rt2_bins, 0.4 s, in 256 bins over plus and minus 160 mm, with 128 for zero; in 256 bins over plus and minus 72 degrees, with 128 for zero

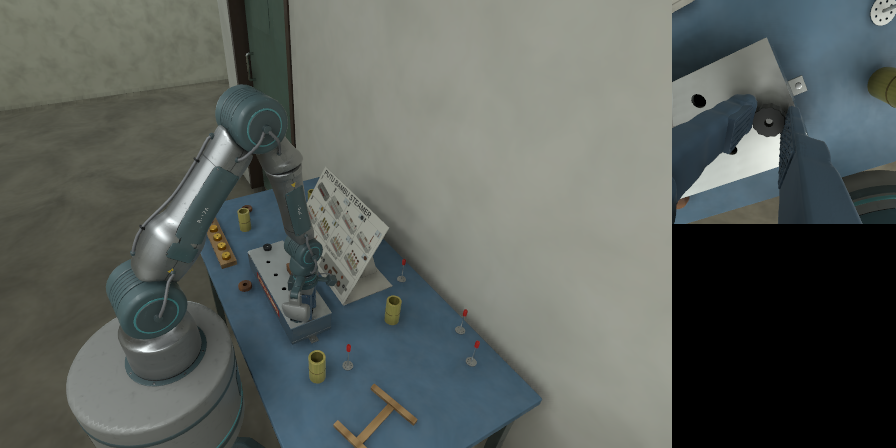R 401 60 91, 1 0 -100, -64 -77 0, 27. Base. Camera 87 -681 1009, 39 70 -60, 88 -47 1

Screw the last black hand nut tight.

0 125 136 128 128 128 56 255 128 128 128
